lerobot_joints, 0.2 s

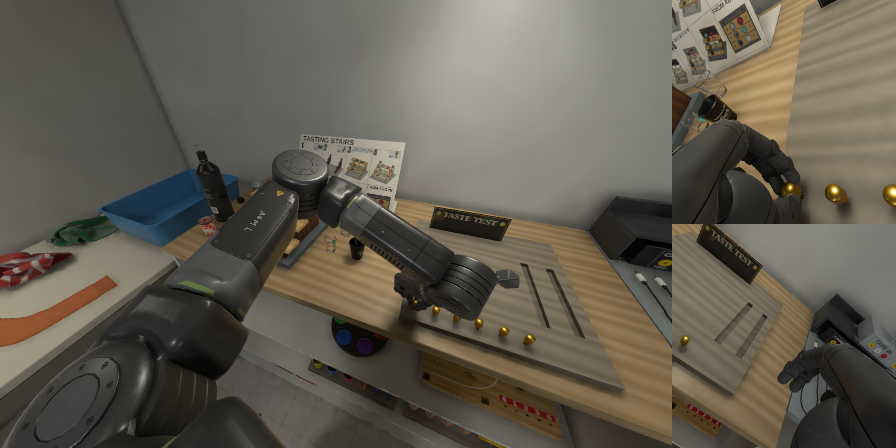R joints 124 82 -95 127 88 -72 32, 400 -302 233, 9 2 -100, 96 26 9, 72, tips 15 3 125, 24 90 126, 6 90 125, -10 40 66, -21 39 59. L joints 103 22 -109 113 67 -99 137, 440 101 46, 0 0 -100, -70 -71 0, 6, tips 15 -38 124, 24 -60 126, 6 -58 125, -10 -40 64, -21 -39 58. Torso joints 286. Base. Head 37 34. Camera 85 52 511, 63 50 -59, 60 -80 -3
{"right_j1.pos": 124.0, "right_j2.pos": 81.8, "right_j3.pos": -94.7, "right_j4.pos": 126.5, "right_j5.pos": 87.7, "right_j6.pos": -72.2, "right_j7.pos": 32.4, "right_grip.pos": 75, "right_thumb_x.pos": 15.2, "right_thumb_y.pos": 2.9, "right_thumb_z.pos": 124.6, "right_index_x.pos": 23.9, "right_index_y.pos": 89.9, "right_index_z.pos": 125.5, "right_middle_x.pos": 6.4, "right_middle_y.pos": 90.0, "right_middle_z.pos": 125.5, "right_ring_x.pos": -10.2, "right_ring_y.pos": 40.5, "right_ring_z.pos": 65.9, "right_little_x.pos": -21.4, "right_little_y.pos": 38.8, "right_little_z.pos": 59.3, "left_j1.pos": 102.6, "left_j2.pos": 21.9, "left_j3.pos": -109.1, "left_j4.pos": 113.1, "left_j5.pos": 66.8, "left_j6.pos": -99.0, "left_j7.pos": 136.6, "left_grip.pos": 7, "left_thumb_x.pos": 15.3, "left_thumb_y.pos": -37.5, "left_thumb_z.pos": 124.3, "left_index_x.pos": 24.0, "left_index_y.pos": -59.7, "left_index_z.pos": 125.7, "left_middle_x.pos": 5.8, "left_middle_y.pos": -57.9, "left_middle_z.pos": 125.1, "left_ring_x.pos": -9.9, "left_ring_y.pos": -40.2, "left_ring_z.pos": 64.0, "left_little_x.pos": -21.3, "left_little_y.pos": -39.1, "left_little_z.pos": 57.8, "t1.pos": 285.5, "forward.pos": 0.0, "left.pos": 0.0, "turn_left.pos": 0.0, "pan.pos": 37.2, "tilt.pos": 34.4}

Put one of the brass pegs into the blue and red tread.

{"right_j1.pos": 124.1, "right_j2.pos": 81.9, "right_j3.pos": -94.7, "right_j4.pos": 126.5, "right_j5.pos": 87.7, "right_j6.pos": -72.3, "right_j7.pos": 32.4, "right_grip.pos": 75, "right_thumb_x.pos": 15.3, "right_thumb_y.pos": 2.9, "right_thumb_z.pos": 124.6, "right_index_x.pos": 23.8, "right_index_y.pos": 90.1, "right_index_z.pos": 125.5, "right_middle_x.pos": 6.3, "right_middle_y.pos": 90.2, "right_middle_z.pos": 125.5, "right_ring_x.pos": -10.3, "right_ring_y.pos": 40.6, "right_ring_z.pos": 65.2, "right_little_x.pos": -21.6, "right_little_y.pos": 38.7, "right_little_z.pos": 58.7, "left_j1.pos": 104.0, "left_j2.pos": 22.4, "left_j3.pos": -107.7, "left_j4.pos": 113.5, "left_j5.pos": 68.4, "left_j6.pos": -100.1, "left_j7.pos": 135.7, "left_grip.pos": 0, "left_thumb_x.pos": 16.4, "left_thumb_y.pos": -50.4, "left_thumb_z.pos": 120.0, "left_index_x.pos": 21.9, "left_index_y.pos": -51.5, "left_index_z.pos": 123.1, "left_middle_x.pos": 5.6, "left_middle_y.pos": -51.1, "left_middle_z.pos": 122.2, "left_ring_x.pos": -9.9, "left_ring_y.pos": -40.2, "left_ring_z.pos": 61.1, "left_little_x.pos": -20.5, "left_little_y.pos": -39.6, "left_little_z.pos": 56.1, "t1.pos": 285.6, "forward.pos": -0.1, "left.pos": 0.1, "turn_left.pos": 0.0, "pan.pos": 37.2, "tilt.pos": 34.4}
